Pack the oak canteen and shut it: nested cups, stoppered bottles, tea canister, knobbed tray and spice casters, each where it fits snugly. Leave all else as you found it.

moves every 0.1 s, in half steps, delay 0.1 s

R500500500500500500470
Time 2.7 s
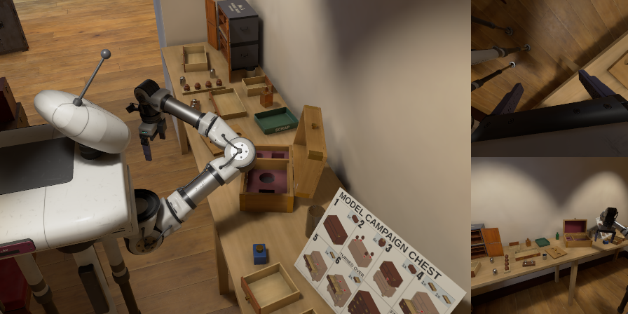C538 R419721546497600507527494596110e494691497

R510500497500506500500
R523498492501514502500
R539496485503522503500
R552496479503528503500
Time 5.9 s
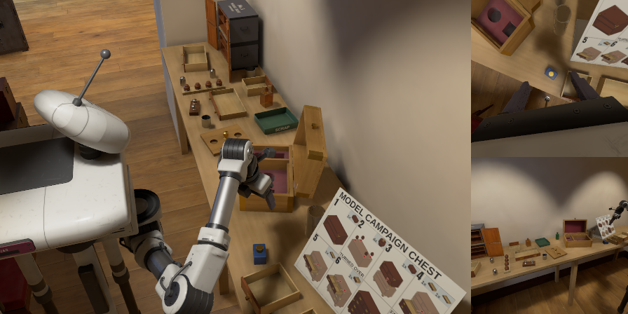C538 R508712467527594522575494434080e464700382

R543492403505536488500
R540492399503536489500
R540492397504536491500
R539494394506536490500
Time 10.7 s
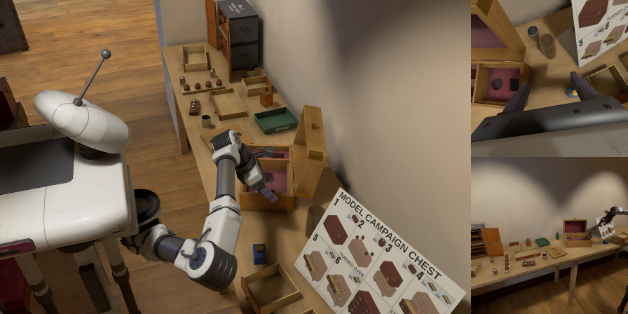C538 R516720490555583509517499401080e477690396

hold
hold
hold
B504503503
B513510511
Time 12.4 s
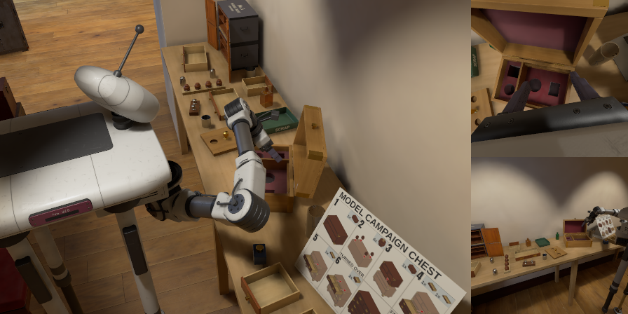C538 R522720538553583517531500405080e497690439

B511533523
B512537525
B513540527
B513541528
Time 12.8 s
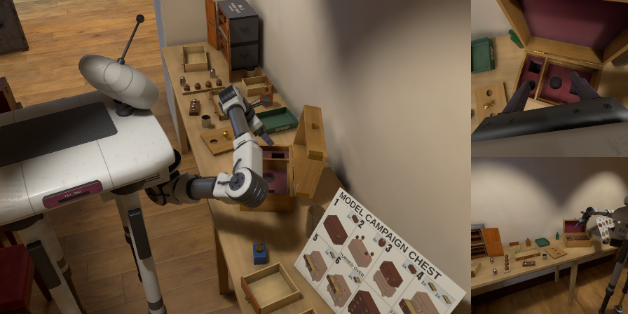C538 R515720562552583521538500407080e497690462

B513542529
B514543530
B514543530
B513541529
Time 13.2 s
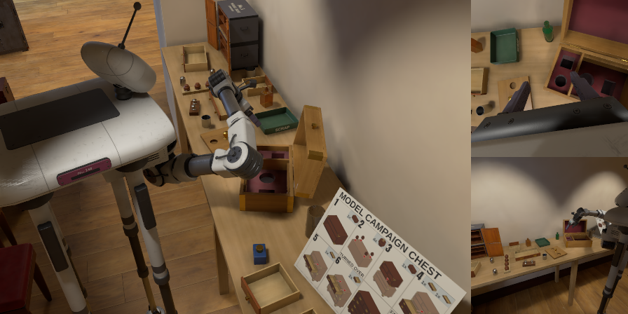C538 R504720592550583525546500411080e495690491

B512539527
B511536525
B511533523
B510529520
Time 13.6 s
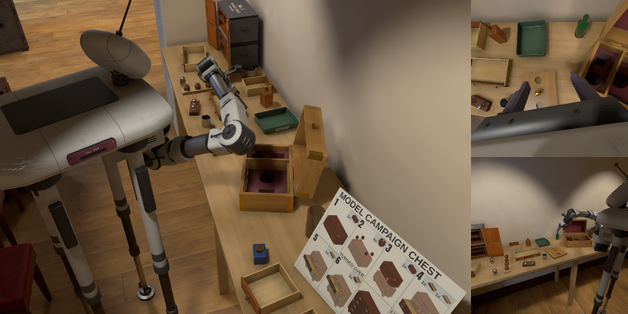C538 R491720620548583529553500415080e491690519

B508525517
B506519513
B505514510
B503508506
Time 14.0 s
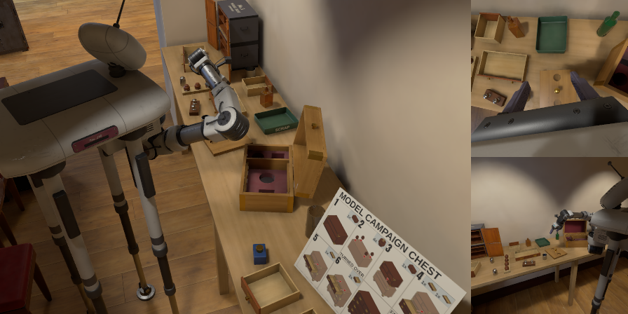C538 R482720638546583531557499418080e486690536

B501504503
B503504504
B508509508
B513517514
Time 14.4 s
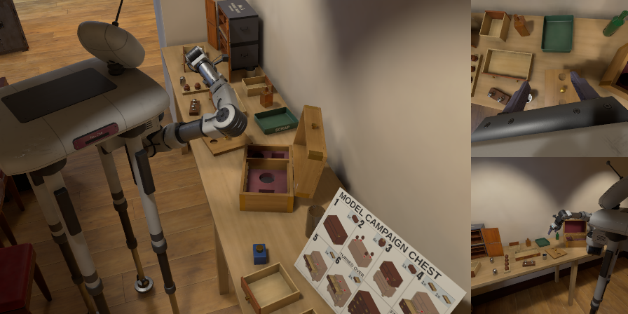C538 R479719642545583532558500419080e485690541

R499502504 B517524519
B521529524
B524534528
B527537531
